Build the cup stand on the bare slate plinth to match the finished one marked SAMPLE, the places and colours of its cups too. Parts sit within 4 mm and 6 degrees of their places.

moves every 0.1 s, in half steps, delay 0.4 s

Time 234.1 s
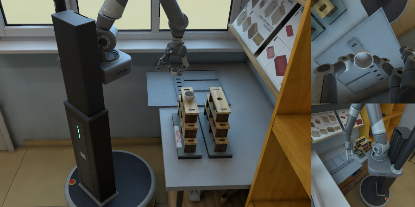C536 R534707607499600501422499563040t500468676i530596676m500531678r470607671e479559584

R552462400500522500500
R553462402500522500500
R555466400498524499500
R554468397497524500500
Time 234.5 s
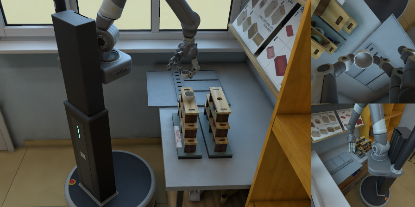C536 R546699585500600501435499576040t500468676i530594676m500531678r470607671e478559578

R553472399497522500500
R554480397498522499500
R553490402500522500500
R548502408500522500500
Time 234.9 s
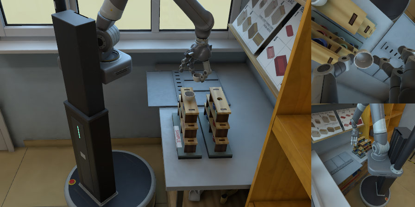C536 R558690562500600501450499586040t500468676i530594676m500531678r470607671e482561571

R539514426498518499500
R529520449498512499500
R515516471
R506506489
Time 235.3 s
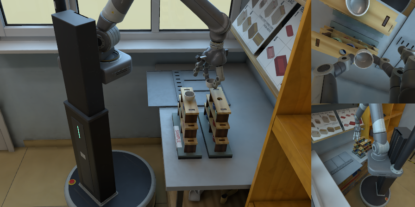C536 R570687540499600501465499594040t500468676i530594676m500531678r470607671e491568563

hold
R499498502
R499500502498500499500
R500500500
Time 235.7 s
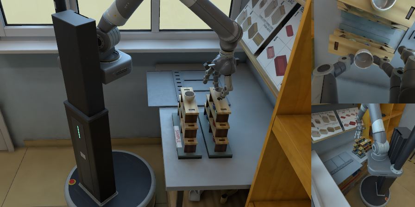C536 R576691530499600501472499596040t500468676i530594676m500531678r470607671e496572559

hold
R503502500
R506506499504502501500
R506508499
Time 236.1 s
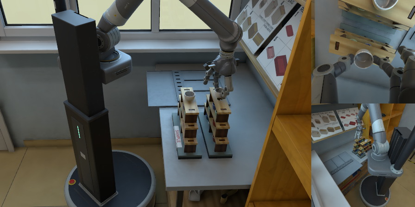C536 R576690530500600500472500596040t500468676i530594676m500531678r470607671e495572560

R503508500503500500500
R500510500
R500510500
R500512500
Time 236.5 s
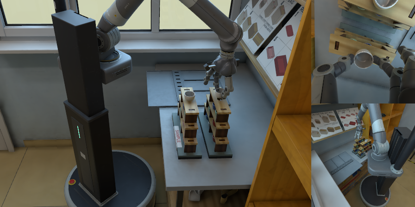C536 R577691530499600502473498596040t500468676i530594676m500531678r470607671e497573559

R500510500
R500508500
R500504500
R500504500
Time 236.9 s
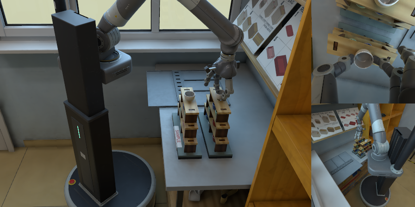C536 R577693530500600503473497596040t500468676i530594676m500531678r470607671e498574558

hold
hold
R500502500t500506499m500490498
R500500500t500501500m500498500r500501500
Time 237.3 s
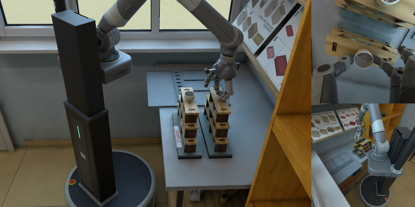C536 R577695530500600503473497596040t500468676i530594676m500531677r470607671e498574558

Rt500499500m500501500
Rt500498500m500502500
Rt500496500m500503500
R500496500t500493500i500504498m500505500r500501499
R500478500t500490500i500517491m500508500r500510493
R499456502t500492500i500520489m500506500r500513490
R492446509i500517490r500513490
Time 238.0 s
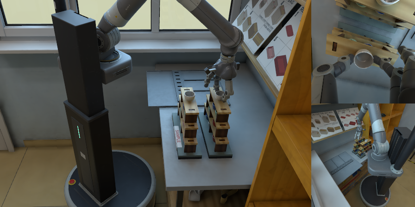C536 R577695530500600503473497596044t500466676i530594676m500534678r470607671e498574558

R484448520500502500500t500497500i500515489m500503500r500509492
R470462540500504503500i500511492r500506495
R455480559499504504500i500508494r500504497
R441502576499504504500i500504496
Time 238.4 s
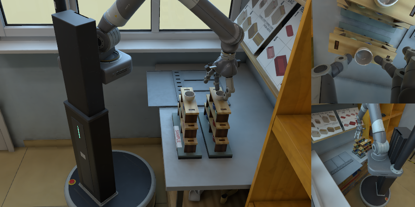C536 R577688530500600503473498596059t500458676i530610668m500540678r470616664e494571560

R433516590499506504500
R429526592499506507500i500502499
R430534590499504507500
R432538591501504506500
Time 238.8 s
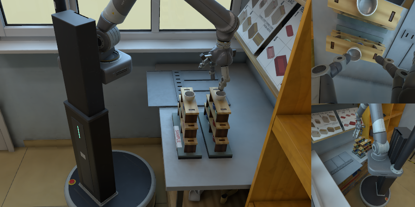C536 R569682540499600502475498597063t500456676i530623658m500542678r470625657e486564567

R432538591501506506500
R430538590501506506500
R430538590501506506500
R431540589501506506500
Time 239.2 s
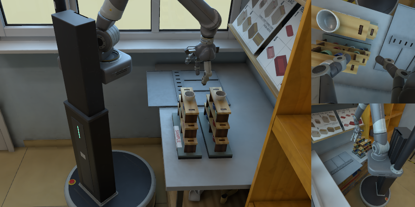C536 R553688561495600501480498598063t500456676i530625657m500542678r470625657e478559575

R433540590501504506500
R431544589501504506500
R433548587501506506500
R434552585501504506500
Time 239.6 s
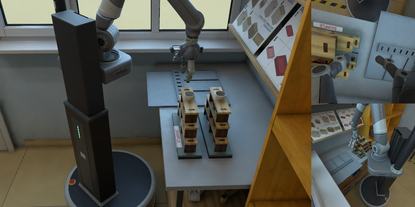C536 R537697581491600501485498599063t500456676i530625657m500542678r470625657e474557581

R438554584502504504500
R438558584502504504500
R438560581502504504500
R439564579502506504500
